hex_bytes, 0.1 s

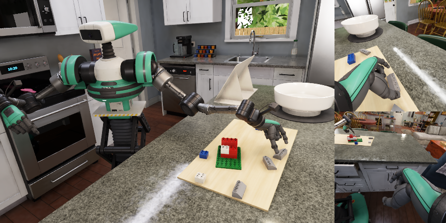R -594 391 891, 40 87 29, 57 1 -82, 31, tips 15 15 124, 15 79 125, 7 44 74, -10 40 66, -21 39 60. L 425 496 812, 35 86 -36, -71 0 -70, 54, tips 15 1 124, 15 -93 125, 6 -43 74, -10 -40 66, -22 -39 60. Base. Camera 1468, -3 36 93, 100 7 0

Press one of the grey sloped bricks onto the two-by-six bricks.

800800800800800800ABF8008008008008008008008008008008008008008008007D380584B8008008006FC800800800800800800800800800800800800800800800800800800
